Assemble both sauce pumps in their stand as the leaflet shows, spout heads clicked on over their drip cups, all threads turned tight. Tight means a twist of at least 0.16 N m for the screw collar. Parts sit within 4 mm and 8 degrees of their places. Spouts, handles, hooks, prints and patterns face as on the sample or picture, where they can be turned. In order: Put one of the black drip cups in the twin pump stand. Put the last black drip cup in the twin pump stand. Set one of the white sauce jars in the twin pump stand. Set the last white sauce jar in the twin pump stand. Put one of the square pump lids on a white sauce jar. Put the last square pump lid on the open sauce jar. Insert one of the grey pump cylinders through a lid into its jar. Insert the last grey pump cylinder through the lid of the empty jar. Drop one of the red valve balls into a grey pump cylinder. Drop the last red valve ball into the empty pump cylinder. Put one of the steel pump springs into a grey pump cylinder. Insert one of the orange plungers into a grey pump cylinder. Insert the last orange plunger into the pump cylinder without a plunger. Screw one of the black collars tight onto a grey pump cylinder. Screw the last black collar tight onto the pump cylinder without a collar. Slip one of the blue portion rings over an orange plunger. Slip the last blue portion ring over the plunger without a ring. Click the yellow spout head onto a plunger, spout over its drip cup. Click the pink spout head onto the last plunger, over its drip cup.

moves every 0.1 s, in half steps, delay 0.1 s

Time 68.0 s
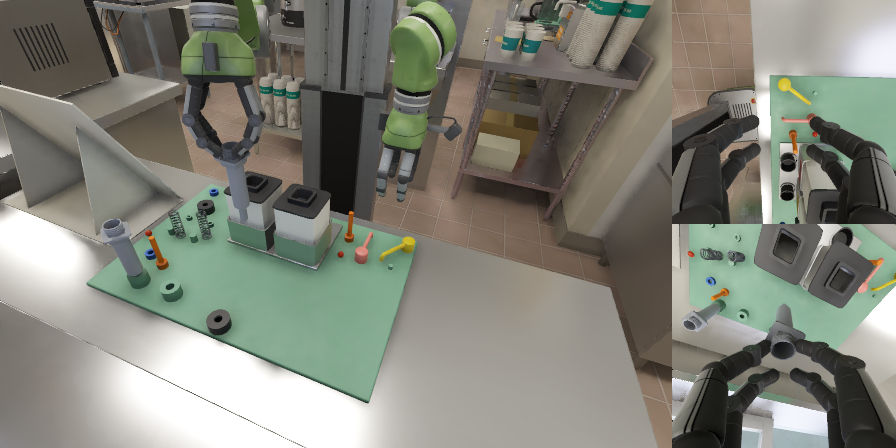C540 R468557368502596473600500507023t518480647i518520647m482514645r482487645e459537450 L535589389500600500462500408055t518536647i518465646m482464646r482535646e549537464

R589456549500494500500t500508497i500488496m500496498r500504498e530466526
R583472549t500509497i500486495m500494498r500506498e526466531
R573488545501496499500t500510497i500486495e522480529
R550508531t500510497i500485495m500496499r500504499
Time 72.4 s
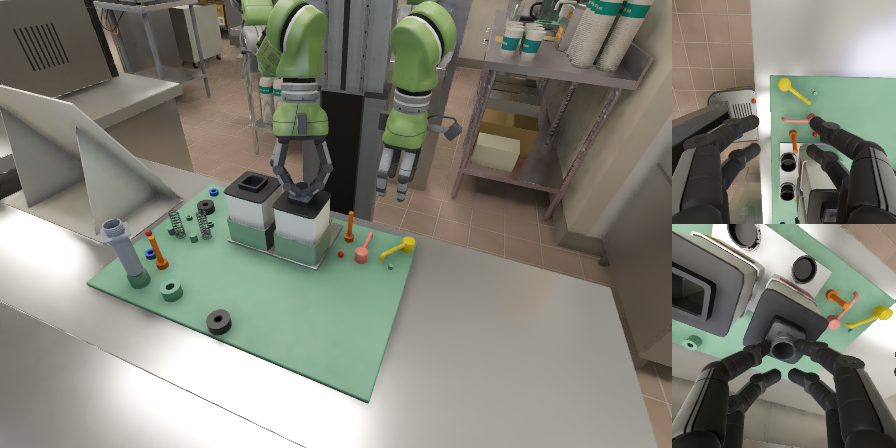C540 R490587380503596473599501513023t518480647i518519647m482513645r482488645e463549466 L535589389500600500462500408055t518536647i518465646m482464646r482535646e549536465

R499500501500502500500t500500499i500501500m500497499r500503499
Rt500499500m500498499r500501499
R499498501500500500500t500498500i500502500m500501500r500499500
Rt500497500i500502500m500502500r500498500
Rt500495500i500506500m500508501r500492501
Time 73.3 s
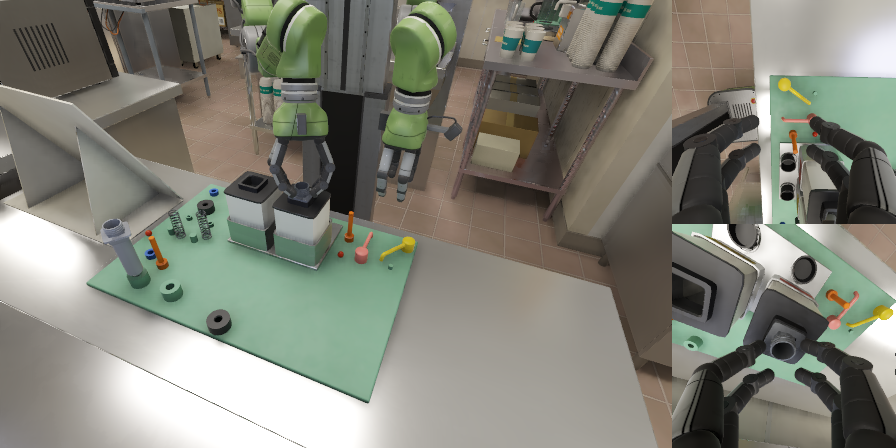C540 R490587380503596473599501512039t518472647i518528647m482523646r482477646e464549466 L535589389500600500462500408055t518536647i518465646m482464646r482535646e549536465

R496488502i500501500m500504501
R492472500i500501500
R473462494497506500500r500499500
R443462484497514500500
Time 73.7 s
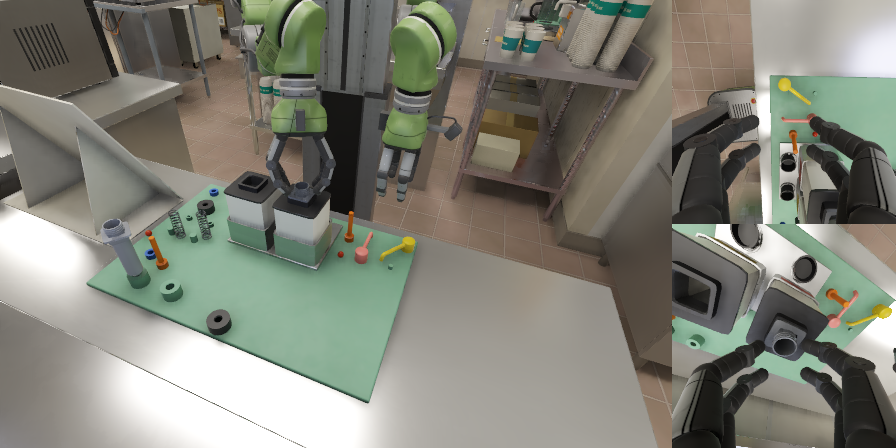C540 R488583379503596473599501512040t518472647i518528647m482528647r482473647e463548465 L535589389500600500462500408055t518536647i518465646m482464646r482535646e549536465

R417472476497518500500
R400486471497522500500
R393498470497524500500
R392500468494524500500
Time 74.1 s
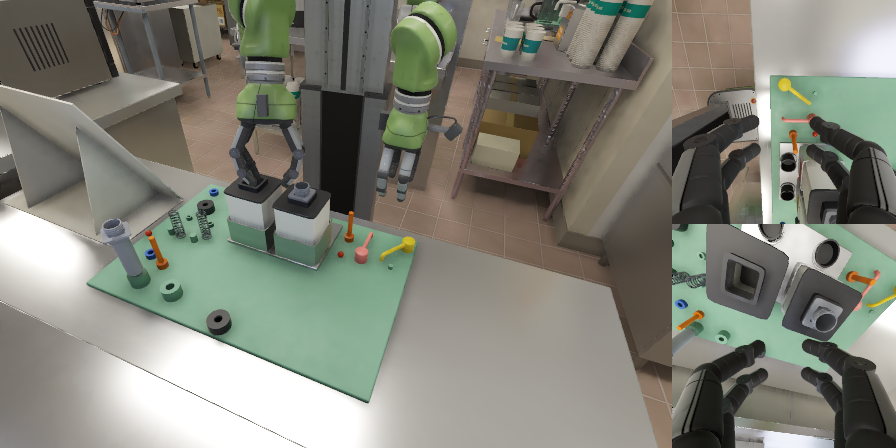C540 R470578374499596471600500498040t518472647i518528647m482528647r482472646e458547462 L535589389500600500462500408055t518536647i518465646m482464646r482535646e549536465

R395500468494524500500
R395500468496524502500
R393500470494524503500
R393500470494524503500
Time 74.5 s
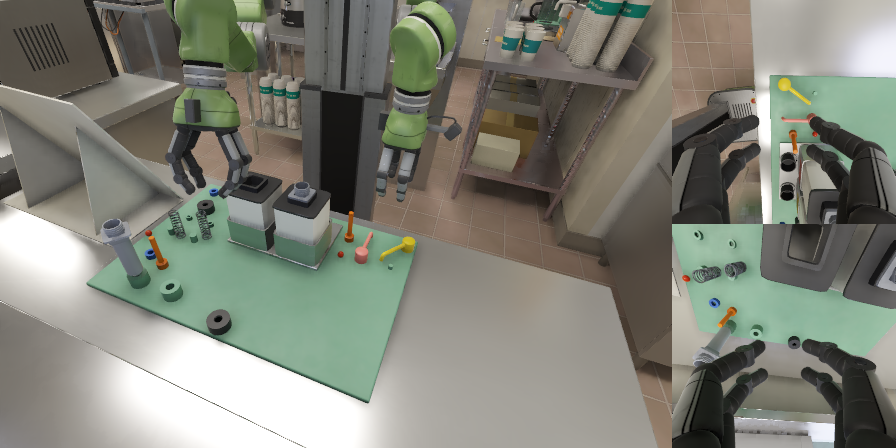C540 R447579366494595468598500480040t518472647i518528647m482528647r482472646e453547458 L535589389500600500462500408055t518536647i518465646m482464646r482535646e549536465

R395500468494524503500
R395500468494524503500
R399502470496522502500
R407506472496520502500
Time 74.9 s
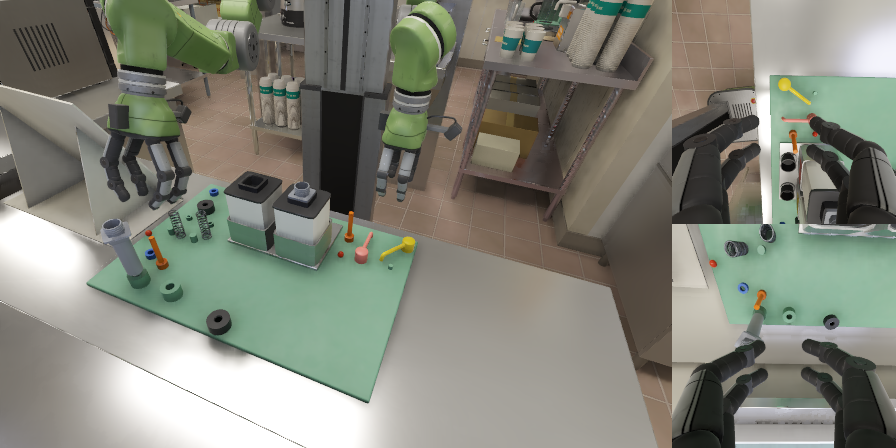C540 R424579359487593467593500464040t518472647i518528647m482528647r482472646e446544451 L535589389500600500462500408055t518536647i518465646m482464646r482535646e549536465

R429512479496516502500
R457518487497512503500
R480514495
R494506500499502501500
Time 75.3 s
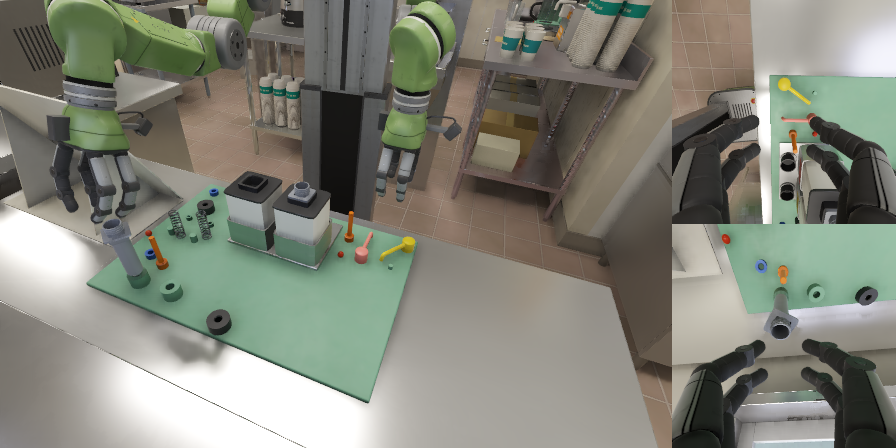C540 R411583355483593467589500454040t518472647i518528647m482528647r482472646e442543448 L535589389500600500462500408055t518536647i518465646m482464646r482535646e549536465

hold
hold
hold
hold
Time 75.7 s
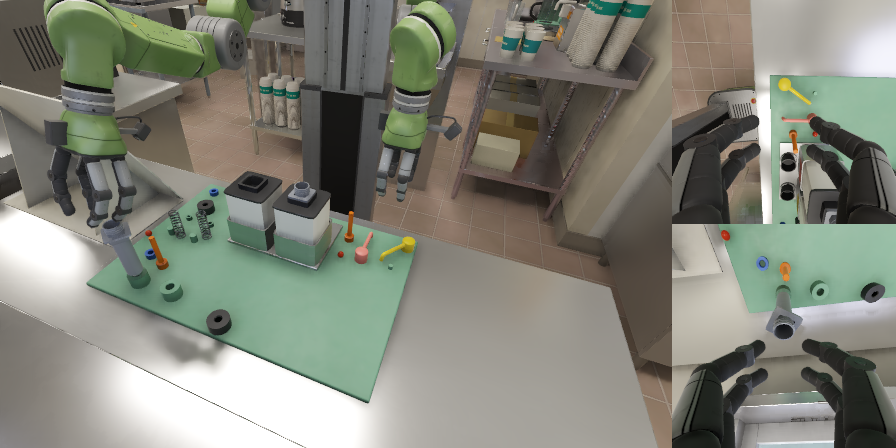C540 R410583355483593467589500454040t518472647i518528647m482528647r482472646e442543448 L535589389500600500462500408055t518536647i518465646m482464646r482535646e549536465

R503498503
R503498503
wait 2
R501516501500498500500
R500532503
R500534503
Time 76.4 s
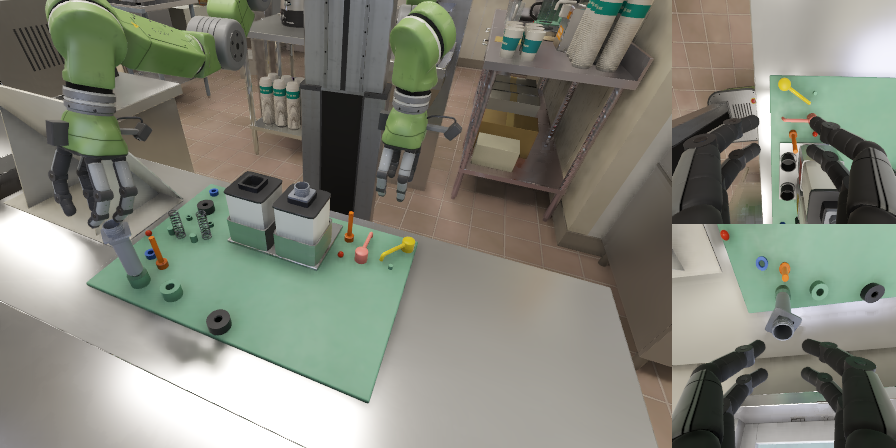C540 R411585355483593467589500454040t518472647i518528647m482528647r482472646e442544449 L535589389500600500462500408055t518536647i518465646m482464646r482535646e549536465

R500524503
R501512501
hold
hold
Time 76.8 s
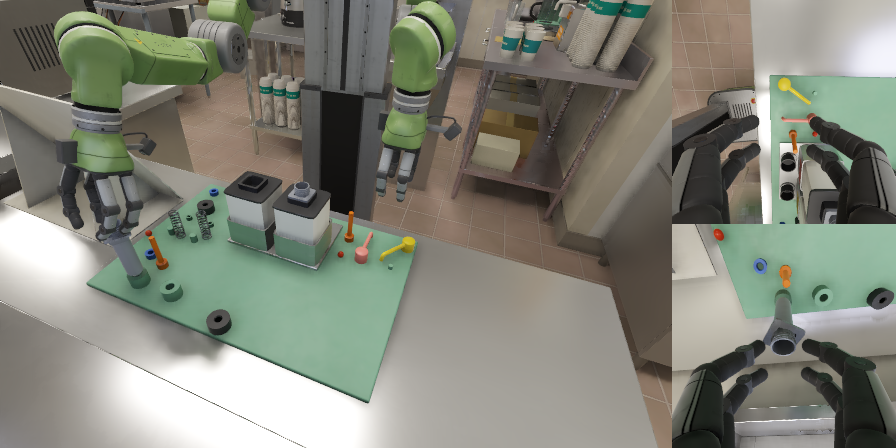C540 R411590355483593467589500454040t518472647i518528647m482528647r482472646e442545449 L535589389500600500462500408055t518536647i518465646m482464646r482535646e549536465

R500498503
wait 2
R500502503t500506500i500495500m500494500r500505500
R500504503i500490500r500510500
Rt500506499i500494500r500505500
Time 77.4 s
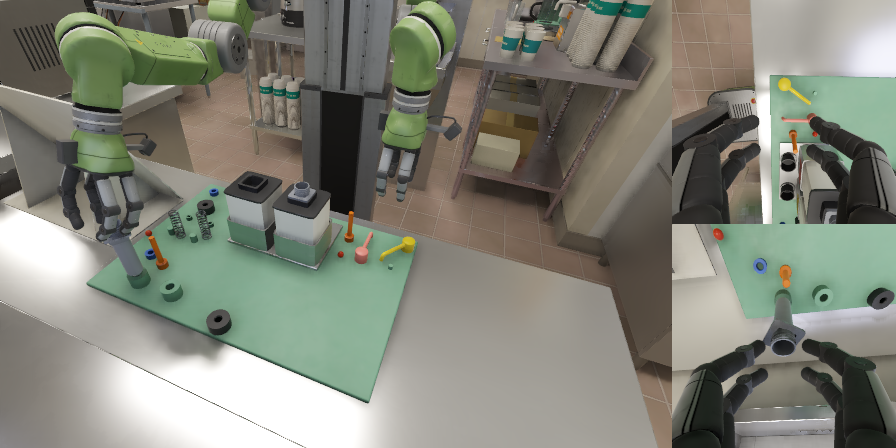C540 R411590355483593467589500454035t518475647i518526647m482526647r482474646e442545449 L535589389500600500462500408055t518536647i518465646m482464646r482535646e549536465

R501500501t500506500i500495500m500494500r500505500
Rt500503499i500497499m500496499r500503499
Rt500510496i500486495m500486495r500514495
Rt500515493i500477490m500479490r500522491
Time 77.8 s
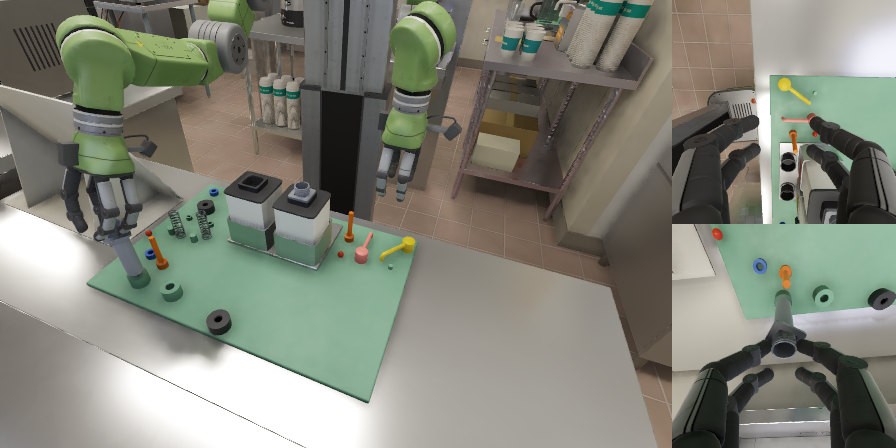C540 R411591355483593467589500454025t518480647i518521647m482520647r482480646e442545449 L535589389500600500462500408055t518536647i518465646m482464646r482535646e549536465

Rt500517493i500475489m500478490r500521490
R500494503t500518493i500473489m500485493r500515493
R500480503r500511495
R501460501i500474489m500489496
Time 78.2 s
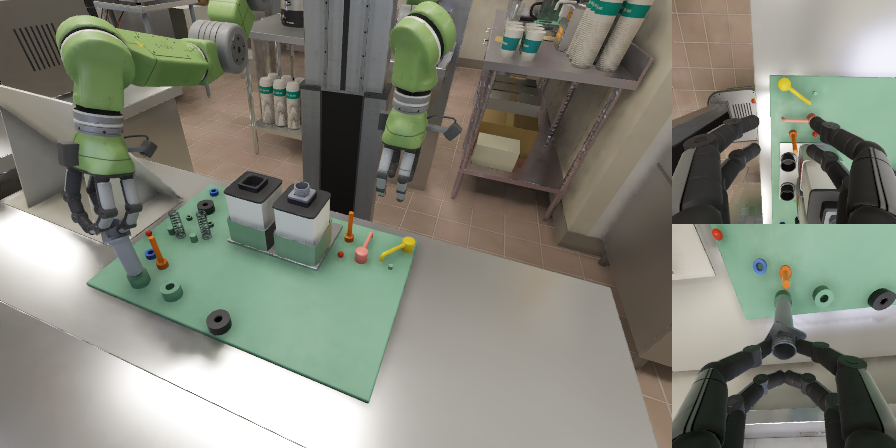C540 R411590355483593467589500454021t518481646i518519646m482506641r482495641e442545449 L535589389500600500462500408055t518536647i518465646m482464646r482535646e549536465

R504432504500498500500t500517494i500476490m500491496r500509496
R512412508500496500500t500516494i500477491m500492497r500508497
R530408523500490500500t500514495i500479492m500494498r500506498
R553416537500482500500t500513496i500482494m500496499r500504499
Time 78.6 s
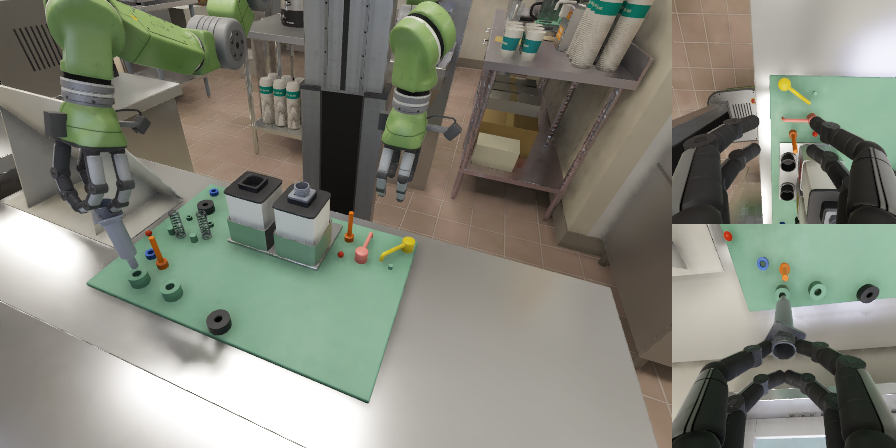C540 R412575356483593466590500456021t518481646i518519646m482506642r482494642e443542449 L535589389500600500462500408055t518536647i518465646m482464646r482535646e549536465

R572430549500476500500t500511496i500484494m500499499r500502499
R579446556500474500500t500509497i500487496m500501500r500499500
R585456559503472500500t500507498i500490497m500504502r500497502
R586460560503472500500t500505498i500492498m500505502r500495502e526492545
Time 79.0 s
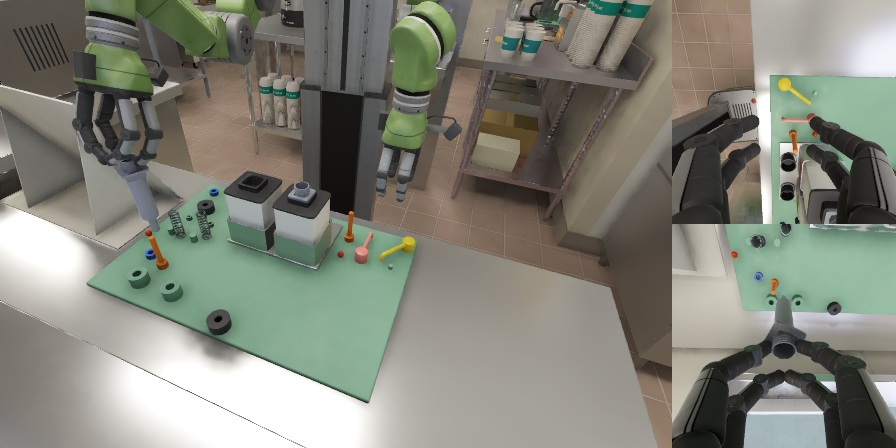C540 R427562366489592463596500472022t518481647i518519646m482507642r482493642e448542456 L535589390500600500462500408055t518536647i518465646m482464646r482535646e549536465

R586462560501472499500i500493498m500505502r500495502
R588462562501470499500t500504498i500494498m500505501r500495501
R589464560501470499500t500504499
R588468559501470499500t500507498i500490497m500498500r500502500
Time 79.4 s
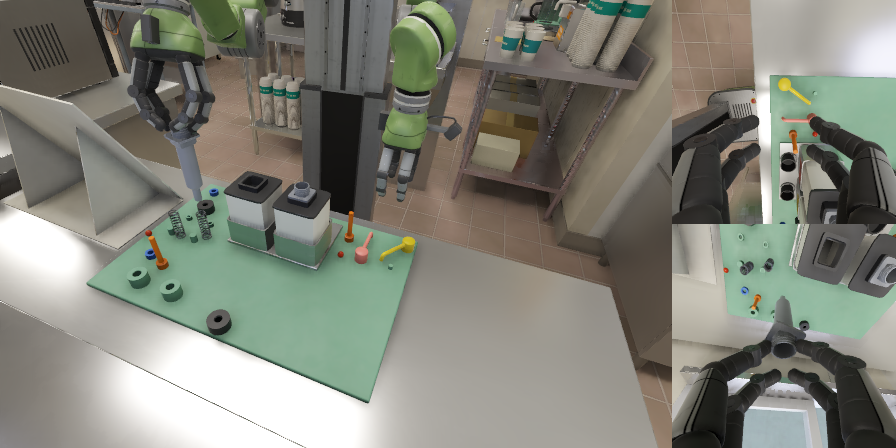C540 R446554378497592462600500493023t518480646i518520647m482513644r482488644e453540466 L535589389500600500462500408055t518536647i518465646m482464646r482535646e549536465

R582480556501472499500t500511496i500484494m500492497r500508497
R570494551501476499500t500513495i500481492m500488495r500512495
R549508536501484499500t500512496i500483494m500492497r500507497
R527518521501490499500t500511497i500485495m500498500r500502500
